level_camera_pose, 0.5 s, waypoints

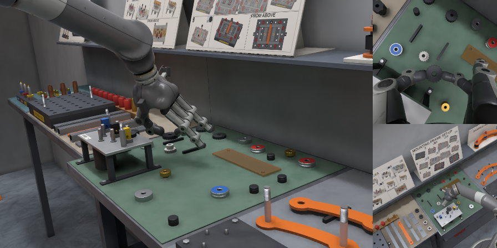R -70 317 1042, 21 91 34, 89 -4 -46, 32, tips 0 -30 158, 30 102 174, 0 25 161, -30 99 175. Base. Camera 388, -2 27 96, 100 9 0
R483579511521591534589496454032t500500500i500500500m500500500r500500500 B500500500

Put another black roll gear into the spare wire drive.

R462565515508592538599498486017t500510495i500507495m500485493r500497501
